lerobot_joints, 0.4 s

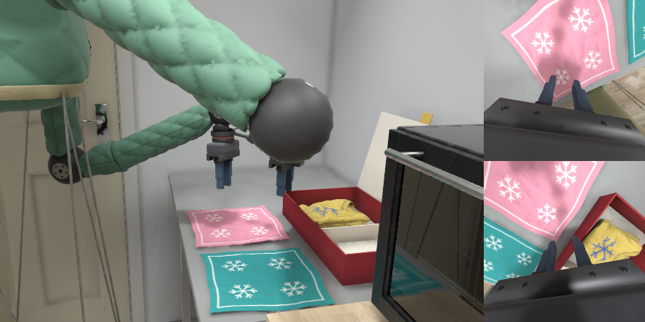R joints 52 35 -81 105 58 -80 -61, 652 -56 129, 1 9 -100, 77 64 6, 32. L joints -2 6 -22 120 10 -113 -18, 517 68 118, 0 -9 -100, -71 -70 7, 32. Torso joints 938. Base. Camera 199 -1071 506, 30 92 -26, 95 -31 1
{"right_j1.pos": 52.0, "right_j2.pos": 35.3, "right_j3.pos": -81.3, "right_j4.pos": 105.4, "right_j5.pos": 57.9, "right_j6.pos": -79.7, "right_j7.pos": -60.8, "right_grip.pos": 29, "left_j1.pos": -2.0, "left_j2.pos": 5.6, "left_j3.pos": -22.4, "left_j4.pos": 119.6, "left_j5.pos": 10.0, "left_j6.pos": -113.1, "left_j7.pos": -18.4, "left_grip.pos": 29, "t1.pos": 937.9, "forward.pos": 0.0, "left.pos": 0.0, "turn_left.pos": 0.0}

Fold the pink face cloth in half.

{"right_j1.pos": 53.4, "right_j2.pos": 32.4, "right_j3.pos": -84.9, "right_j4.pos": 102.5, "right_j5.pos": 57.6, "right_j6.pos": -79.1, "right_j7.pos": -73.5, "right_grip.pos": 29, "left_j1.pos": -6.9, "left_j2.pos": 2.5, "left_j3.pos": -21.8, "left_j4.pos": 120.5, "left_j5.pos": 2.9, "left_j6.pos": -111.4, "left_j7.pos": -9.5, "left_grip.pos": 29, "t1.pos": 938.1, "forward.pos": 0.0, "left.pos": 0.1, "turn_left.pos": 0.0}
